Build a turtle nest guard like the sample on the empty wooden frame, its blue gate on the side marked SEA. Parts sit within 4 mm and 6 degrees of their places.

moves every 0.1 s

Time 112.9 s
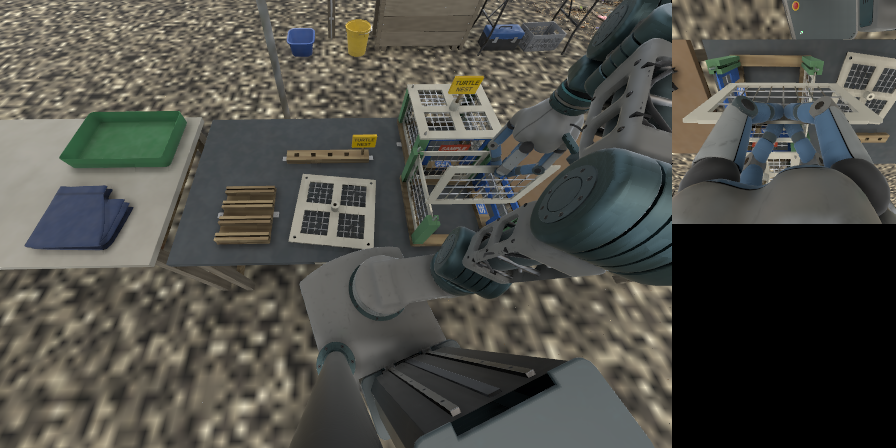C564 R602605336500600500429500570007t500487656i513500656m500512657r488500656e566547275

R540503476
R527512485
R514521493i464499471m501463470r536499471
R505521499i464499471m501463470r536499471
R501514501i464499471m501463470r536499471
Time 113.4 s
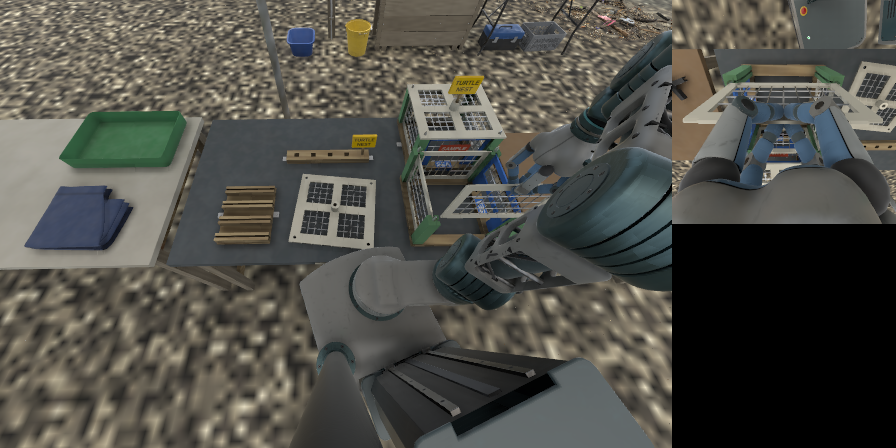C564 R612613330500600500429500570007t500487656i513500656m500512657r488500656e567546274

R499507501i464499471m501463470r536499471
R499504501i464499471m501463470r536499471
Ri464499471m501463470r536499471
R500500500i464499471m501463471r536499471
Ri464499471m501463471r536499471
Ri464499471m501463471r536499471
Ri464499471m501463471r536499471
Ri464499471m501463471r536499471
Ri464499471m501463471r536499471
Ri464499471m501463471r536499471
Ri464499471m501463471r536499471
Ri464499471m501463471r536499471
R500500500i464499471m502463471r536499471
Rt500522486i464499471m502463471r536499471
Ri463499471m502463471r536499471
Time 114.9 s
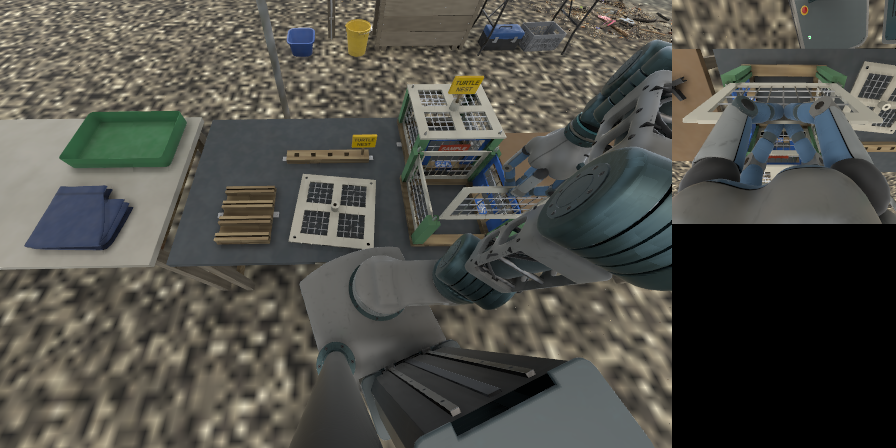C564 R612615331500600500429500570007t500486656i513500656m500512657r488500656e567546274

Ri463499471m502463471r536499471
Ri463499471m502463471r536499471
Ri464499471m502463471r536499471
R499502500i463499471m502463471r536499471
R499505501i463499471m502463471r536499471
R499507501i463499471m502463471r536499471
R500508501i463499471m502463471r536499471
R500508500i463499471m502463471r536499471
